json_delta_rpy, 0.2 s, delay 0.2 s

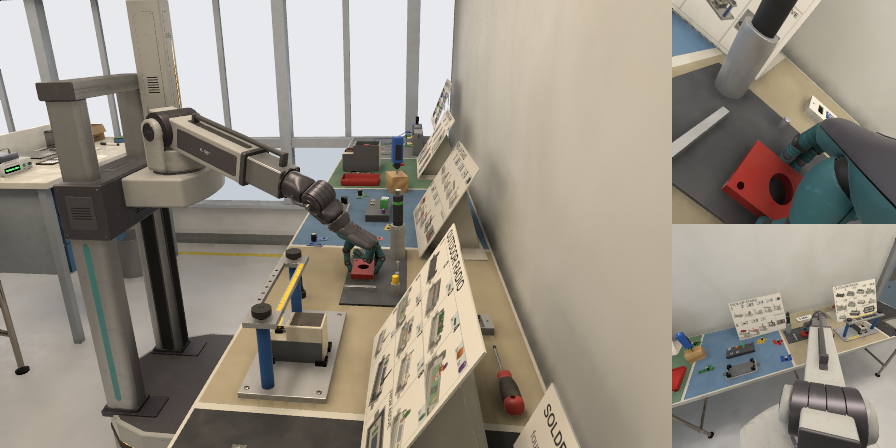R 660 -258 23, 1 -1 -100, 100 2 1, 52, tips 15 12 122, 24 80 123, 6 80 123, -8 29 64, -17 31 56. Base. Camera 771 -1475 587, -14 93 -34, 99 14 -3

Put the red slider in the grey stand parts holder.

{"arm": {"grip": 0.59, "thumb": {"thumb_x": -0.5, "thumb_y": -23.1, "thumb_z": 4.3}, "index": {"index_x": 0.9, "index_y": 13.1, "index_z": 1.0}, "middle": {"middle_x": 0.5, "middle_y": 14.2, "middle_z": 3.0}, "ring": {"ring_x": -0.2, "ring_y": -0.4, "ring_z": 2.0}, "little": {"little_x": -0.1, "little_y": 0.1, "little_z": -1.4}}}
